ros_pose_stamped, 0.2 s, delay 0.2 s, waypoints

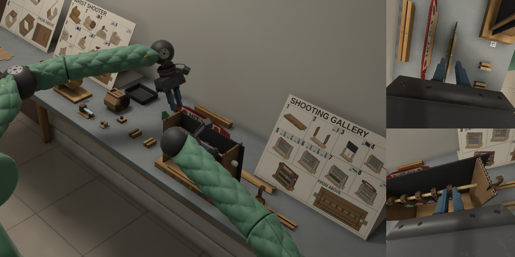R 788 -122 160, 80 -4 -60, -5 -100 0, 11. L 973 188 103, -2 -37 -93, -100 5 0, 24. Base. Camera -215 -821 1124, 64 50 -58, 64 -77 4
right_pose: {position: {x: 0.7878, y: -0.1220, z: 0.1597}, orientation: {x: 0.894, y: -0.022, z: 0.448, w: 0.012}}
right_gripper: {position: 0.0112}
left_pose: {position: {x: 0.9725, y: 0.1877, z: 0.1030}, orientation: {x: 0.675, y: -0.713, z: 0.132, w: 0.137}}
left_gripper: {position: 0.0238}
base: {forward: 0.0000, left: 0.0000, turn_left: 0.000}

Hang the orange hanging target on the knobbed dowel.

right_pose: {position: {x: 0.7850, y: -0.1217, z: 0.1617}, orientation: {x: 0.894, y: -0.021, z: 0.448, w: 0.013}}
right_gripper: {position: 0.0222}
left_pose: {position: {x: 0.9729, y: 0.1878, z: 0.1027}, orientation: {x: 0.675, y: -0.713, z: 0.131, w: 0.137}}
base: {forward: 0.0000, left: -0.0001, turn_left: -0.001}
